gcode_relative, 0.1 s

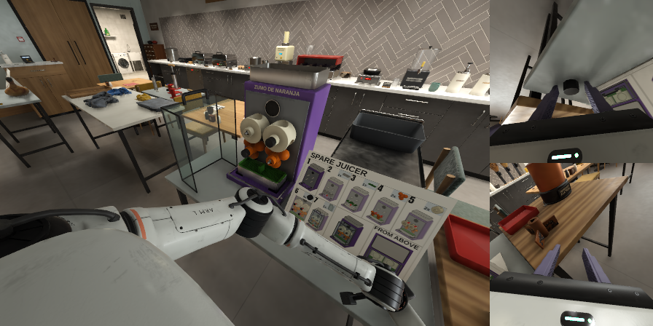R 403 -374 70, 69 -49 -53, -72 -55 -43, 56. L 531 -175 19, 46 -41 -79, 66 75 -1, 66. Base. Head 40 36. Camera 137 56 622, 62 52 -59, 64 -77 0

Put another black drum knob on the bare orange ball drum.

T2 G91 G1 X0.0 Y0.0 Z0.0 A0.0 B0.0 C0.2 S65.6
